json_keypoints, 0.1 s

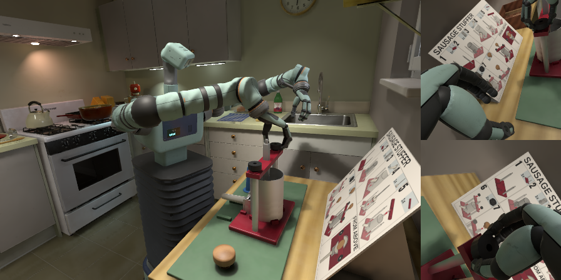R 582 42 219, -1 -1 -100, 79 61 -1, 27, tips 12 19 104, 18 59 105, 3 58 105. L 508 301 262, -15 -31 -94, -91 42 0, 39, tips 13 -13 104, 18 -65 106, 4 -65 105. Base. Camera 976 -551 448, -74 61 -28, 65 76 -6
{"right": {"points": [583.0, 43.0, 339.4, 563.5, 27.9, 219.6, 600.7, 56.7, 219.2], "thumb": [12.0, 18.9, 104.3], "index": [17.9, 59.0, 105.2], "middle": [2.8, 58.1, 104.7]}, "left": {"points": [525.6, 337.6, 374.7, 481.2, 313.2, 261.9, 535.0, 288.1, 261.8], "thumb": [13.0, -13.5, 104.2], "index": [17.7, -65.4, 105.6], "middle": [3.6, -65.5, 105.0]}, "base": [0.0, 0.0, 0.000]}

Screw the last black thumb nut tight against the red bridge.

{"right": {"points": [584.8, 43.8, 339.8, 567.4, 39.8, 220.0, 599.6, 46.8, 219.6], "thumb": [13.5, 26.9, 103.3], "index": [17.4, 55.0, 104.2], "middle": [3.9, 56.6, 104.7]}, "left": {"points": [526.1, 338.2, 374.2, 481.4, 313.9, 261.5, 535.7, 288.5, 261.4], "thumb": [13.1, -13.2, 104.2], "index": [17.6, -66.1, 105.5], "middle": [3.6, -66.1, 104.9]}}
